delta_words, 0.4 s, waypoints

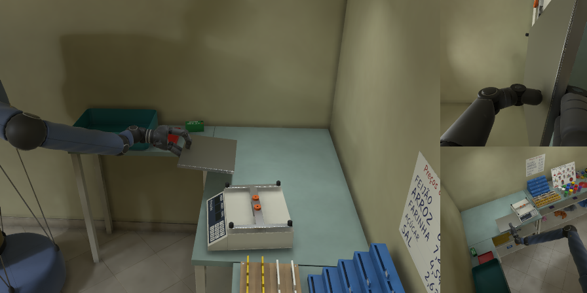R -114 839 1539, 99 9 -8, -9 100 0, 0, tips 0 30 139, 15 53 180, -15 53 180. Base. Camera 1048, 0 49 87, 100 1 0

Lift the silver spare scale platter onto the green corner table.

R right 6 down 66 away 2 tipright 4 close 1t500512476i500475498m500475498 B500500500
